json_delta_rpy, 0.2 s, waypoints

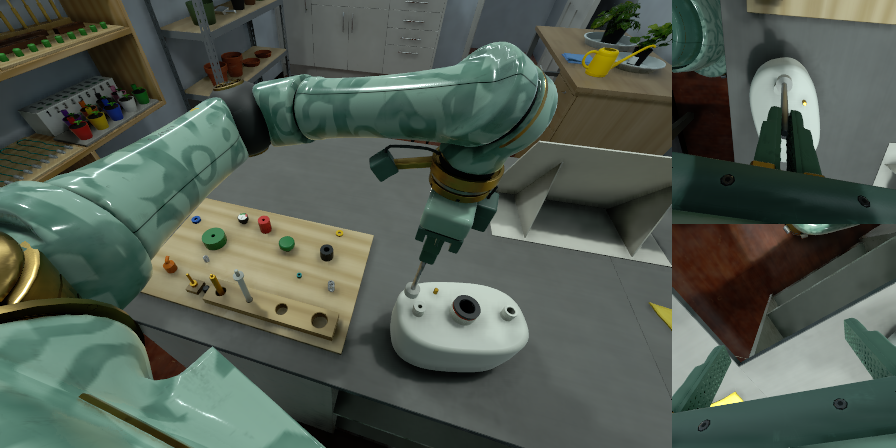R 305 -290 188, 0 0 -100, 0 100 0, 110. L 417 77 276, 0 1 -100, 99 16 0, 7. Base. Head 35 47. Camera 141 45 597, 56 39 -74, 57 -82 0

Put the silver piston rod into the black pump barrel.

{"right": {"position": {"x": 0.4, "y": -0.4, "z": 0.6}, "rotation": {"roll": 0.1, "pitch": -0.1, "yaw": 0.0}}, "left": {"position": {"x": 22.8, "y": -44.2, "z": 17.5}, "rotation": {"roll": -0.7, "pitch": -0.5, "yaw": 0.1}, "grip": 0.00}, "base": {"forward": 0.3, "left": -0.5, "turn_left": 0.0}}
